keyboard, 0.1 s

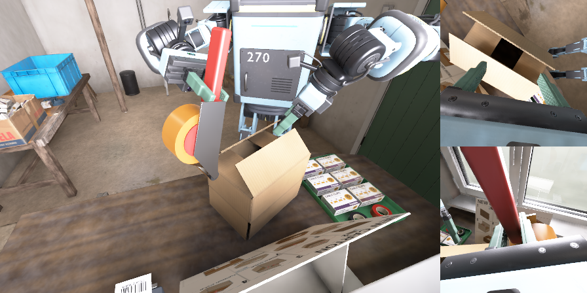R -12 150 358, 54 32 -78, -74 -26 -62, 22. L 165 271 476, -45 86 24, 50 1 87, 96. Base. Camera 586, -1 59 81, 100 2 0

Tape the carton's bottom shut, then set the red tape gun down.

R> d2 f7 w1 i1 l1 x21 L> a1 f2 w4 k1 q7
